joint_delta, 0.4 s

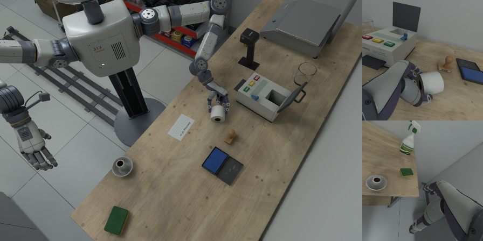R joints -15 129 24 108 105 -52 38, 534 -325 244, 0 0 -100, 100 0 0, 96, tips 15 -12 123, 21 106 124, 4 106 125, -13 107 122, -28 104 102. L joints 79 83 -98 129 19 -61 146, 536 357 35, 61 -36 -71, -51 -86 0, 38, tips 16 -11 125, 15 -84 125, 6 -45 63, -10 -43 56, -22 -42 50. Torso joints 655. Base. Camera 1048 24 1008, -48 14 -87, 40 91 -8

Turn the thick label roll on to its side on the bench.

L500500500500500500500513t499510500i500492500m500500505r500503503l500501503 B500500500
